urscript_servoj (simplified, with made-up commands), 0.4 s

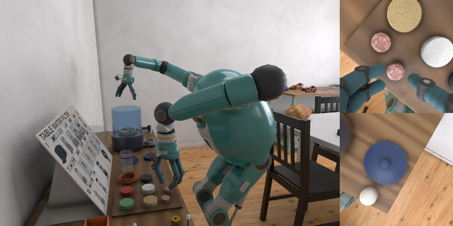R joints 121 92 -76 102 107 -89 97, 518 -324 223, 14 9 -99, 53 -85 0, 126, tips 0 -94 133, 12 93 135, -12 93 134. L joints 100 108 -87 122 -83 70 -13, 397 405 47, 0 0 -100, 67 -75 0, 29, tips 0 23 145, 12 -23 146, -12 -22 146. Torso joints 382. Base. Camera 515 1054 438, -19 -95 -23, -98 20 -2
right: servoj([2.1050, 1.6064, -1.3299, 1.7747, 1.8680, -1.5529, 1.6844])
right: rq_move(0)
right: set_thumb([0.000, -0.094, 0.133])
right: set_index([0.012, 0.093, 0.135])
right: set_middle([-0.012, 0.093, 0.134])
left: servoj([1.7431, 1.8905, -1.5122, 2.1225, -1.4568, 1.2266, -0.2276])
left: rq_move(197)
left: set_thumb([0.000, 0.023, 0.145])
left: set_index([0.012, -0.023, 0.146])
left: set_middle([-0.012, -0.022, 0.146])
set_torso([0.382])
set_base([0.000, 0.000, 0.0000])

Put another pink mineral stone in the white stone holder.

right: set_thumb([0.000, -0.094, 0.132])
right: set_index([0.012, 0.093, 0.134])
right: set_middle([-0.012, 0.093, 0.135])
left: servoj([1.7052, 1.8647, -1.5301, 2.1160, -1.4925, 1.1787, -0.2114])
left: rq_move(201)
left: set_thumb([0.000, 0.023, 0.146])
left: set_index([0.012, -0.021, 0.147])
left: set_middle([-0.012, -0.021, 0.147])
set_base([0.000, 0.000, -0.0001])
